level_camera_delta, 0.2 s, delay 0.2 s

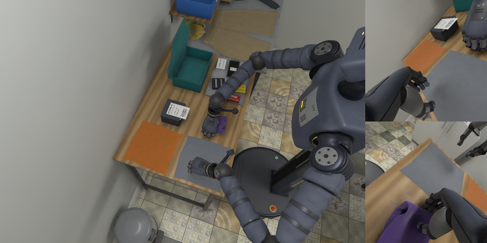R 151 1191 568, 8 96 26, -29 27 -92, 36, tips 15 21 124, 21 72 126, 4 72 126, -13 72 122, -27 74 109. L 71 1114 322, 0 100 0, 82 0 -57, 36, tips 15 -21 125, 21 -72 125, 4 -72 125, -12 -72 122, -28 -74 109. Base. Camera 1217, -1 89 46, 100 1 0

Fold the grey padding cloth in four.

R498469495498502501499t500500500i500501500m500500500r500500500l500500500 L500500500500500500501t500501500i500500500m500499500l501501500 B500500500
